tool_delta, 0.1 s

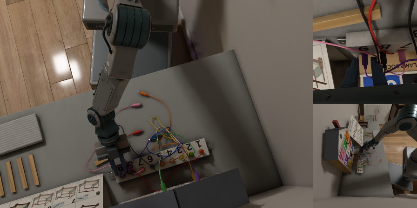R -130 1255 35, 23 60 -77, 96 1 29, 21. Camera 1309, -1 98 21, 100 1 0

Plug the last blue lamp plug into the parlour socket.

R501505475495500495500
